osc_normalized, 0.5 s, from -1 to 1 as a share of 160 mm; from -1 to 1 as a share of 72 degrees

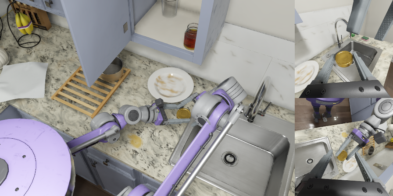R 441 -166 1308, 2 49 -87, 29 83 47, 74. L 493 -136 1226, 65 -64 -40, -71 -70 -2, 58. Camera -91 -309 2120, 52 30 -80, 48 -88 -2

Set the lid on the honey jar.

[0.156, -0.030, -0.068, -0.215, -0.113, 0.420, -0.85, -0.065, -0.119, 0.060, -0.012, 0.009, -0.040, -0.33]
